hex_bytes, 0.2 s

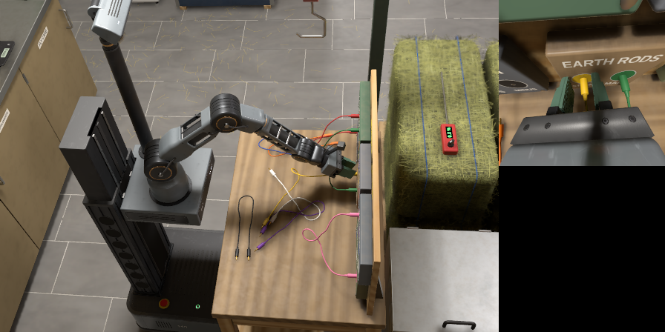R 185 1703 1256, 86 48 -16, -10 -14 -98, 32. Base. Camera 1812, -8 79 60, 99 10 0

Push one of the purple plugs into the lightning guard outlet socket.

7FB8137E27E77FC80EA9E800800800
